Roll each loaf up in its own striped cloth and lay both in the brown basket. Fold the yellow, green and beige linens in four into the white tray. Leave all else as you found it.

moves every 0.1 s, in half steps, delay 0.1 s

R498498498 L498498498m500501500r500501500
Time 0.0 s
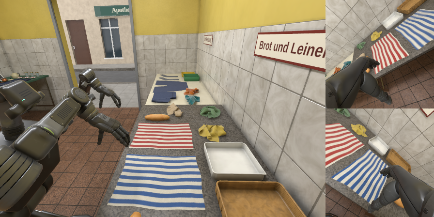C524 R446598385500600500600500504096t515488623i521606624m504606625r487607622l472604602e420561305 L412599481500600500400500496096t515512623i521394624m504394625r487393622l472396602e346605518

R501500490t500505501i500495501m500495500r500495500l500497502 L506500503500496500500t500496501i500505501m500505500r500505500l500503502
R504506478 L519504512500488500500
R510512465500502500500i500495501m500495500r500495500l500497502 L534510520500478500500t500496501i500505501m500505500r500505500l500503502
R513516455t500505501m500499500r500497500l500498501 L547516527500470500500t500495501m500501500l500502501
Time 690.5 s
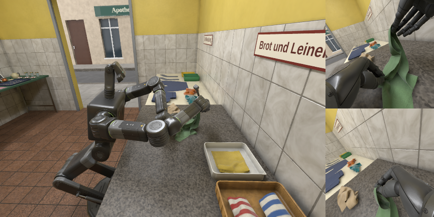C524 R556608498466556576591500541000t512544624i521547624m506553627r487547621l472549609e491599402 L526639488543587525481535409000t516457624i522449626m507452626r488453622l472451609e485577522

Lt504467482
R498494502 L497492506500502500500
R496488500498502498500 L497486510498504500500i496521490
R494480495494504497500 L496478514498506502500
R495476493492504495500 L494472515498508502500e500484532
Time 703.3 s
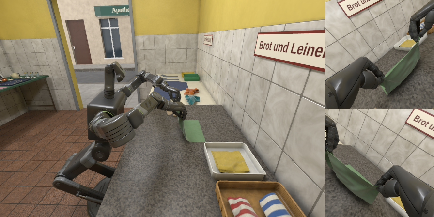C524 R524609461531592523590463524000t512545623i521547625m506554628r487547621l472549609e459574369 L522610519528592472414537536000t513457624i522451625m508449627r488453622l472451609e450582611

hold
hold
R500506500 L502504500500498502500
R500516498500502502500 L506512501502496504500
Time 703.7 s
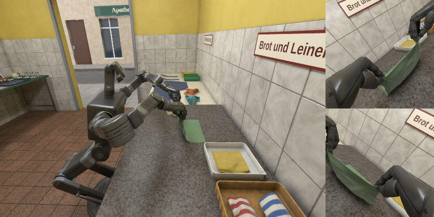C524 R524610461531592523590463524000t512545623i521547625m506554628r487547621l472549609e459575369 L522611519528592472414536535000t513457624i522451625m508449627r488453622l472451609e451582611

R502526498499506506500 L510522499502492504500
R506528499499508508500 L514524500501490506500
R510528499499506508500 L518524500501490508500
R512524497497506510500 L520522498503492510500
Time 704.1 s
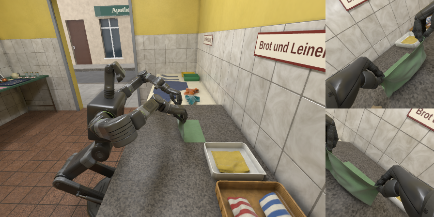C524 R526616461528594522593468520000t512545623i521547625m506554628r487547621l472549609e461576371 L526616519525594475410532530000t514457624i522451625m508449627r488453622l472451609e454582608

R516520498497506512500 L522518498505494513500
R520516498498506516500 L526514499504496515500
R526512499498504518500e518488522 L530512499504496517500
R530510499498504518500 L532512498504496519500e527486473
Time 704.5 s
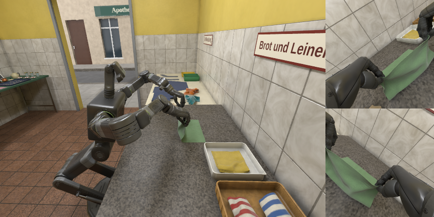C524 R530620461518597519596479517000t512545623i521547625m506554628r487547621l472549609e465575374 L531620519515596478406521527000t514456623i522451625m508449627r488453622l472451609e460580604

R532510500498504518500 L532512498504496517500e528484469
R530512499498504518500 L532510498504498517500e530492469
R530514499498506516500 L530512499504498517500
R530514501498506516500 L530512497504498517500
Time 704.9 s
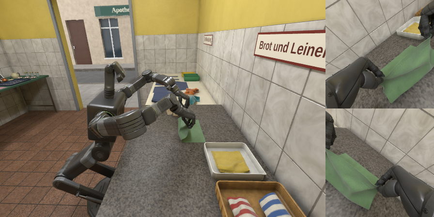C524 R537623460505598517599492514000t512545623i521548625m506554628r487547621l472549609e470573380 L538623518503598481404507526000t514456623i522451625m508449627r488453622l472451609e466579598

R526516501498504516500 L528516499504498515500
R526516499498504514500 L528518499504498515500
R526518497500504514500 L526518499504498515500
R526518499500504514500 L526518497502500514500
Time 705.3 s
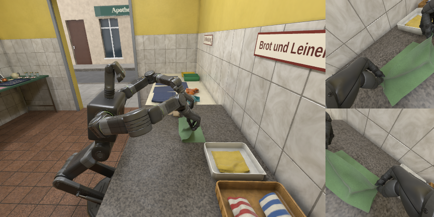C524 R543627460494598516599504511000t512545623i521548625m506554628r487547621l472549609e475575384 L544627518491598485403495525000t514456623i522451625m508449627r488453622l472451609e472580591

R524518499498504516500 L526520499502500514500
R524520501498504516500 L526520499504498515500
R524520501500504514500 L524520499504498515500
R524520499500504514500 L524520499504500515500
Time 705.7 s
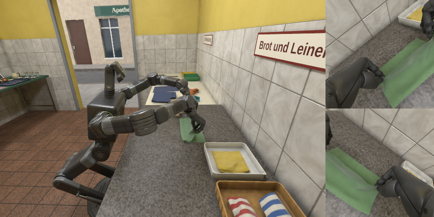C524 R548632460483597516598515508000t512545623i521548625m506554628r487547621l472549609e480577390 L550632518480597487404484524000t514456623i522451625m508449627r488453622l472451609e478582585

R522522498499504512500 L524520499503500512500
R522522498499504510500 L524520499503498510500
R522522498501504508500 L522522500503498510500
R522520498501504508500 L522522498503500510500
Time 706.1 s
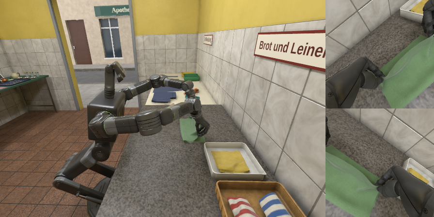C524 R553637460476595517597524506000t512545623i521548625m506554628r487547621l472549609e484581394 L555637518472595489406475523000t514456623i522451625m508449628r488453622l472451609e483586577

R520520500499504508500 L520522498503500510500e520514460
R516518500499504508500 L516520500503498510500e518512462
R512514499499504506500 L512514501501498508500e516510468
R508508499 L508508499e513512477
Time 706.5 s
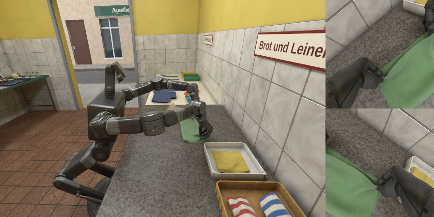C524 R557642460471594518596529503000t512545623i521548625m506554628r487547621l472549609e487584399 L559642518464593490408467522000t514456623i522451625m508449628r488453622l472451609e486588570

R502504500 L502502498500500502500e508508485
hold
R498498500 L498498502
hold
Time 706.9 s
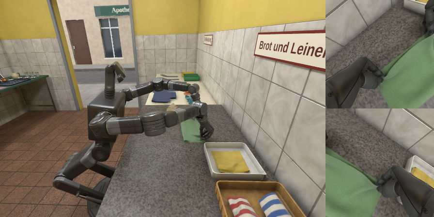C524 R558642460471594518596529503000t512545623i521548625m506554628r487547621l472549609e487585399 L559642518463593490409466522000t514456623i522451625m508449628r488453622l472451609e487589569

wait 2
R498500498 L500502498
R501504494 L504504496
R501506492 L506506497
R501504492 L504504496
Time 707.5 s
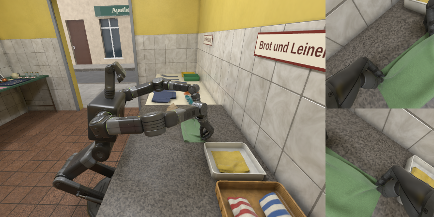C524 R558643459471594518596529503000t512545623i521548625m506554628r487547621l472549609e487585399 L560643517463593490409466522000t514456623i522451625m508449628r488453622l472451609e488590568

R500500496500500502500 L502500498
hold
R498498502500500500500
hold
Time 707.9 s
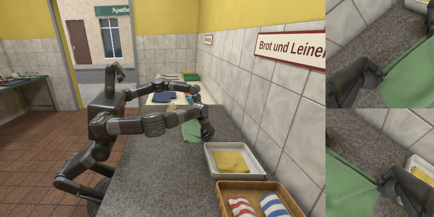C524 R558644458470594518595530503000t512545623i521548625m506554628r487547621l472549609e487586399 L561644517463593490409466522000t514456623i522451625m508449628r488453622l472451609e488590567

hold
Rt507529484i497482491m499486492r500501500l500501500 Lt505471484i497518491m497513492r500499500l500499501
Rt506514493i499494497m498495496r499508501l500506500 Lt503486493i499506497m497504496r499492501l499493501
Rt504492500i500512501m498508497r500514501l499518501 Lt502507500i500489501m496490498r500487501l499484501
Rt503481501i500520500m498512499r500516500l500519500 Lt501519501i499486500m498487498r499478501l500478500
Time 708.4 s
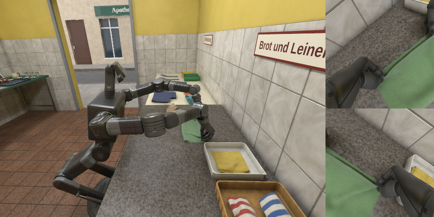C524 R558644458470594518595530503000t511544622i522549625m505556626r487554622l472556610e487586399 L561644517463593490409466522000t514455622i522448626m505446627r487446622l471444610e488590567

Rt505478502i499521500m499514498r501511500l501513500 Lt502523502i499481500m499489498r500484500l501485499
Ri499514500m499509500r500509500l501507499 Li498485498m499488499r500492499l501493499
Rt500495501i499504501m500504500 Lt500505500i499492499m499494500r501499499
Li500499500l501500500
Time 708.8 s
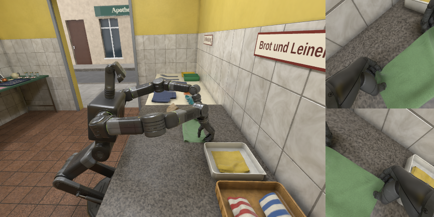C524 R558644458470594518595530503031t515523624i521570625m504569625r487568622l472570609e487586399 L561644517463592490409466522031t515476624i521429624m504431625r487431622l472429609e488590567

Rt500502500i500498500m500499500 Li500503501
Rm500499500
hold
hold
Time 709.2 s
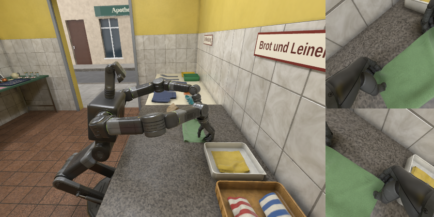C524 R558644458470594518595530503028t515525624i521568625m504568625r487569622l472571609e487586399 L561644517463592490409466522029t515475624i521432625m504431625r488431622l473430609e488590567

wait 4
R504498496 L504498502
R515496496 L514498504
R523496494 L521498506
R527496493500500498500 L525496507500500498500
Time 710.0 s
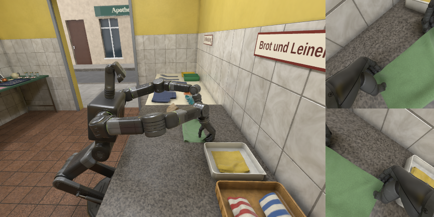C524 R561644458470594518595530503028t515525624i521568625m504568625r487569622l472571609e489587401 L563644517463592490409466522029t515475624i521432625m504431625r488431622l473430609e489591564

R527492493501502494500 L525492511500500496500
R525486495499504492500 L521486512501498494500
R521478494499506492500e502490514 L517480514499498490500
R517474496499508490500 L514474516497498488500
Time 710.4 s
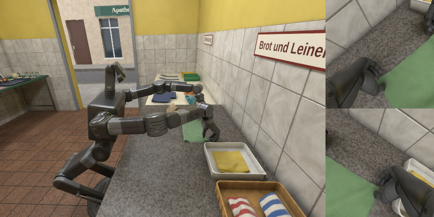C524 R567642456474595518596527501028t515525624i521568625m504568625r487569622l472571609e489586403 L569642520466594490407469522029t515475624i521432625m504431625r488431622l473430609e490592561

R508472499499510490500 L508472519497498488500
R500474500497512490500 L500474518497498488500
R496474500497514492500 L494474517497500488500
R494474501497514492500 L492472517497500488500
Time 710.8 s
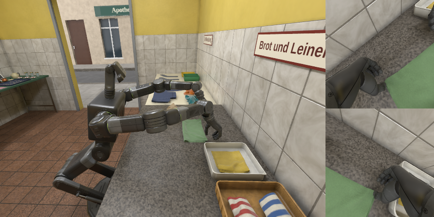C524 R569637456482597519598520493028t515525624i521568625m504568625r487569622l472571609e488582402 L571637523475596487405478521029t515475624i521432625m504431625r488431622l473430609e487589568

R494474503497514492500 L492472517497500488500
R494474503497514494500 L492474519497500490500
R492476503497514494500 L490474519497500490500e487488529
R489476505497514494500 L490472521497500488500e482484532
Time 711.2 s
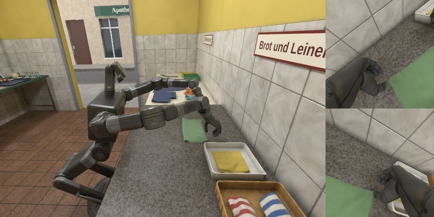C524 R569632456489598518597514482028t515525624i521568625m504568625r487569622l472571609e486577403 L570632527483598486403486522029t515475624i521432625m504431625r488431622l473430609e484587576

R487472505497512492500 L486472521499500488500
R487474507497512492500 L484472520499500490500
R485476506497512494500 L482472520497500490500
R485478508496512496500 L482474518497502490500
